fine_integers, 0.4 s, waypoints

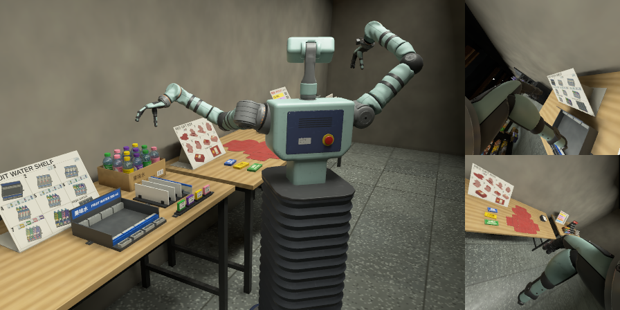R 382 -410 611, 0 0 -100, 100 0 0, 81, tips 13 -10 103, 18 89 104, 3 90 105. L 361 643 374, -26 31 -92, 40 -83 -39, 81, tips 13 10 103, 18 -89 104, 3 -90 105. Base. Camera -1418 581 759, 94 -18 -30, -19 -98 0
38219,-41016,61137,-22199,-22227,-50,8060,1259,-1036,10329,1784,8899,10428,338,8962,10528,36085,64349,37406,-26822,-6475,2556,8060,1284,1037,10331,1781,-8906,10425,347,-8955,10524,0,0,0

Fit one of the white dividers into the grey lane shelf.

38221,-41008,61157,-22199,-22223,-50,8060,1258,-1031,10331,1785,8896,10429,337,8961,10529,29787,65940,23748,-28155,-12226,329,8060,1271,1031,10332,1783,-8904,10426,343,-8953,10525,0,-16,-4
